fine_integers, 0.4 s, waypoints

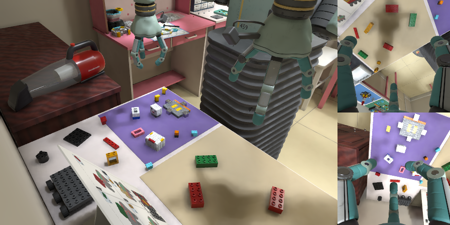R 482 -108 215, 0 0 -100, 19 98 0, 59, tips 0 -45 147, 29 17 147, -29 17 147. L 472 325 319, 0 0 -100, 0 -100 0, 142, tips 0 82 147, 71 -41 147, -71 -41 147. Base. Camera 860 542 577, -47 -64 -61, -82 57 2
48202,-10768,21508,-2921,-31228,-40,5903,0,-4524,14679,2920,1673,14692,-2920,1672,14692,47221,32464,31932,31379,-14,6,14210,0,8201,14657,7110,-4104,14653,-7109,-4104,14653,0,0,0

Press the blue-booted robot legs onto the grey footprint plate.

49781,-11219,17170,-4565,-31021,12,3243,0,-3024,14484,1495,842,14290,-1496,841,14290,47199,32512,31957,31398,-2,14,14210,0,8202,14656,7110,-4104,14653,-7109,-4104,14653,-1,3,2
